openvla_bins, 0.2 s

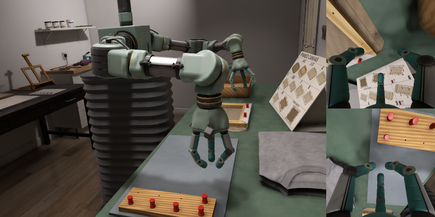R 125 135 691, 8 95 30, -76 -13 64, 26, tips 0 -21 146, 18 10 146, -18 10 147. L 434 -119 1425, 22 97 5, 39 -13 91, 86, tips 0 52 147, 44 -25 147, -44 -25 147. Base. Camera 441, -8 -95 -29

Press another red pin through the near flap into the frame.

118 147 107 128 128 128 45 128 128 128 128 128 128 128 128 128 128 128 128 128 128 128 156 128 128 128 128 128 128 128 128 128 128 128 128
